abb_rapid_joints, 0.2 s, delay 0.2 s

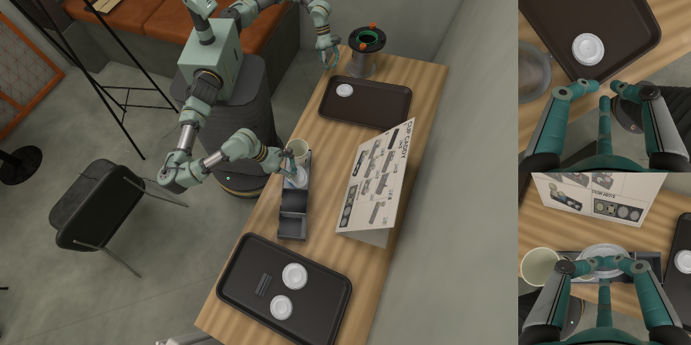R joints 136 94 -116 125 -125 86 -57, 442 -455 219, 64 4 -77, -31 -90 -31, 2, tips 0 -9 144, 7 2 143, -10 5 145. L joints 83 58 -82 113 -111 73 -66, 507 194 109, 27 -44 -86, -24 -89 39, 20, tips 0 18 147, 16 -9 147, -16 -9 146. Torso joints 297. Base. Camera 554 -890 1130, -23 40 -89, 96 22 -15
T_ROB_R: MoveAbsJ [135.6,93.9,-116.0,124.9,-125.2,86.0,-56.9], vmax, fine, tool0;
T_ROB_R: g_MoveTo 2.2;
T_ROB_R: Set_thumb [0.0,-9.0,144.0];
T_ROB_R: Set_index [6.7,2.0,143.4];
T_ROB_R: Set_middle [-9.9,5.3,145.2];
T_ROB_L: MoveAbsJ [82.6,57.8,-81.6,113.4,-111.1,73.4,-66.2], vmax, fine, tool0;
T_ROB_L: g_MoveTo 19.8;
T_ROB_L: Set_thumb [0.0,18.0,146.6];
T_ROB_L: Set_index [15.5,-9.0,146.5];
T_ROB_L: Set_middle [-15.5,-8.8,146.3];
Set_torso [297.4];
Set_base [0.0,0.0,0.0];

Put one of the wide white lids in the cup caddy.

T_ROB_R: MoveAbsJ [136.0,101.6,-124.9,119.7,-126.2,76.9,-65.1], vmax, fine, tool0;
T_ROB_R: g_MoveTo 0.0;
T_ROB_R: Set_thumb [0.0,-3.9,141.1];
T_ROB_R: Set_index [-0.5,1.6,139.8];
T_ROB_R: Set_middle [0.7,-1.9,138.9];
T_ROB_L: MoveAbsJ [82.6,57.8,-81.7,113.4,-111.1,73.4,-66.3], vmax, fine, tool0;
T_ROB_L: g_MoveTo 19.9;
T_ROB_L: Set_thumb [0.0,18.0,146.0];
T_ROB_L: Set_index [15.1,-9.0,146.2];
T_ROB_L: Set_middle [-15.5,-8.5,146.1];
Set_base [0.0,-0.1,0.0];
